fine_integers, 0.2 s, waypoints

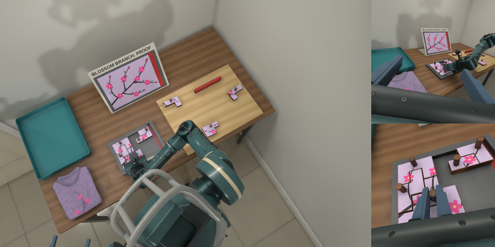R 440 -45 39, 75 -21 -62, -27 -96 0, 12. L 261 326 287, 67 -74 -8, -74 -66 -11, 110. Base. Camera 37 -42 1349, 25 -23 -94, -67 -74 0
44028,-4489,3934,27014,-3696,12986,1239,26100,32649,28680,17949,-9141,17356,11000,0,0,0

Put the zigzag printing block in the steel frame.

44011,-4508,3926,27058,-3671,12996,2138,26075,32638,28702,17949,-9141,17356,11000,0,-9,3
